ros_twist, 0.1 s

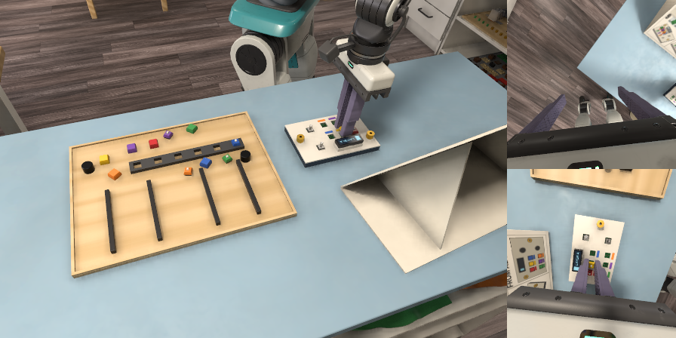R 295 -442 41, 0 0 -100, -68 73 0, 14. L 441 0 234, 0 0 -100, 0 -100 0, 128. Base. Camera 342 -1037 552, -25 60 -76, 91 41 3

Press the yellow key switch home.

right_twist: {linear: {x: 0.001, y: -0.010, z: -0.008}, angular: {x: 0.00, y: 0.00, z: 0.00}}
right_gripper: {position: 0.008}
left_twist: {linear: {x: 0.000, y: 0.000, z: 0.000}, angular: {x: 0.00, y: 0.00, z: 0.00}}
left_gripper: {position: 0.128}
cmd_vel: {linear: {x: 0.000, y: 0.000}, angular: {z: 0.00}}
